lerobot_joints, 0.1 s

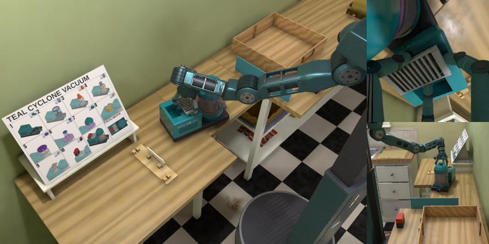R joints -45 55 46 -40 -109 -83, 508 337 999, 0 0 -100, -46 89 0, 61, tips 0 -40 152, 32 19 152, -34 20 152. Torso joints 752. Base. Camera -372 908 2096, 56 -35 -75, -53 -85 0
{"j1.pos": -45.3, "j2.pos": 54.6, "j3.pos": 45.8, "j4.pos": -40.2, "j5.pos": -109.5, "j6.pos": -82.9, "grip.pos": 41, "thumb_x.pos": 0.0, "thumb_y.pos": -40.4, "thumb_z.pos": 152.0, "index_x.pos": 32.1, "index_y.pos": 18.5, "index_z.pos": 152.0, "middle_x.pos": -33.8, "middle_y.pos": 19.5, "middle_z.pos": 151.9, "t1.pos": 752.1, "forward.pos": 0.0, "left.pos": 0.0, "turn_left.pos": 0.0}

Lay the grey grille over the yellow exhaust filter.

{"j1.pos": -45.2, "j2.pos": 54.6, "j3.pos": 45.3, "j4.pos": -40.1, "j5.pos": -109.2, "j6.pos": -82.6, "grip.pos": 31, "thumb_x.pos": -1.0, "thumb_y.pos": -25.4, "thumb_z.pos": 148.0, "index_x.pos": 20.1, "index_y.pos": 9.5, "index_z.pos": 148.0, "middle_x.pos": -17.8, "middle_y.pos": 0.5, "middle_z.pos": 144.9, "t1.pos": 752.1, "forward.pos": 0.0, "left.pos": 0.0, "turn_left.pos": 0.0}
